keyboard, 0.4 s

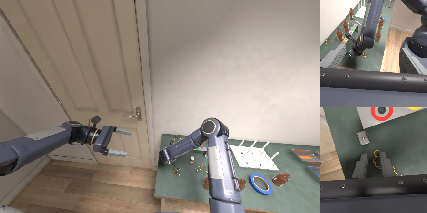R 72 786 454, 16 87 47, 94 0 -33, 24. L -155 420 308, 91 40 6, 10 -7 -99, 110. Base. Camera 1608, 0 57 82, 100 0 0

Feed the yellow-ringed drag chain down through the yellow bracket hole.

R> a1 f22
